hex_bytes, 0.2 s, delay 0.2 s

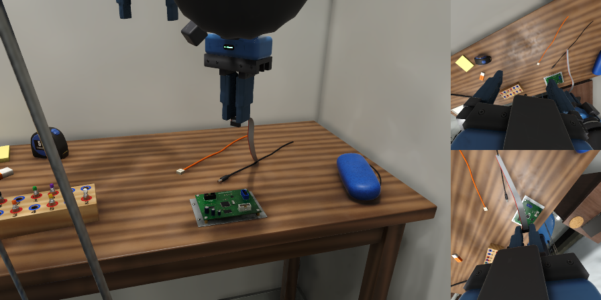R 20 189 571, 0 100 0, 82 0 -57, 16. L -150 49 763, 0 100 0, 95 0 -33, 94. Camera 360, 0 41 91, 100 -1 0

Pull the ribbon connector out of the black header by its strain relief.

84C83087380A7F69C8FFF800800800800800800000
